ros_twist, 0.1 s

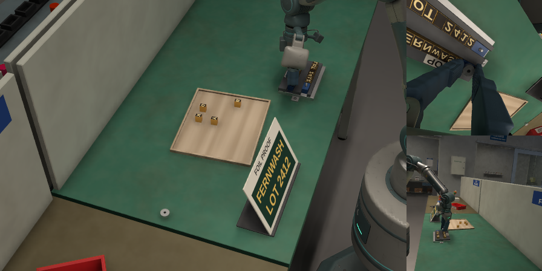R 338 -362 48, 0 24 -97, 3 97 24, 22. Base. Camera 547 1064 1225, 3 -71 -70, -100 -2 -3

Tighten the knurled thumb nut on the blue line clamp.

twist: {linear: {x: 0.017, y: -0.014, z: 0.000}, angular: {x: 0.00, y: 0.01, z: -2.19}}
gripper: {position: 0.013}
cmd_vel: {linear: {x: 0.000, y: 0.000}, angular: {z: 0.00}}
